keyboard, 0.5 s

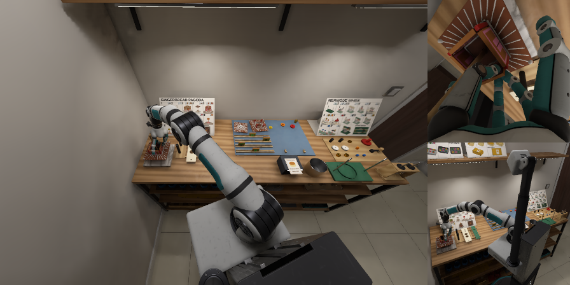R -356 775 601, -8 99 -15, 100 8 0, 4, tips 0 -9 146, 89 -29 145, 6 8 146, -6 8 146, -89 -29 145. Base. Camera 1761, 0 79 62, 100 0 0

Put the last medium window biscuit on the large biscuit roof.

> a1 f6 x4
